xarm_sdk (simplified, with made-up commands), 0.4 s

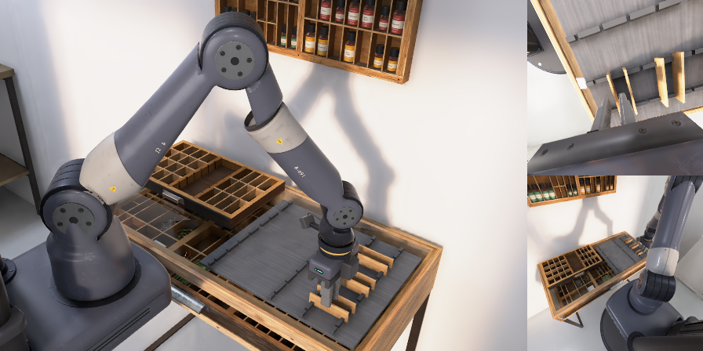R 355 -339 50, 0 0 -100, 100 -1 0, 17. Base. Camera -343 -670 780, 70 50 -51, 60 -80 3
arm.set_servo_cartesian([354.5, -339.0, 50.5, 180.0, 0.2, 89.5])
arm.set_gripper_position(132)
base.move(0.0, 0.0, 0.0)

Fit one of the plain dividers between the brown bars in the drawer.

arm.set_servo_cartesian([355.5, -338.2, 28.3, 180.0, 0.2, 89.5])
arm.set_gripper_position(1)
base.move(0.0, -0.1, 0.0)
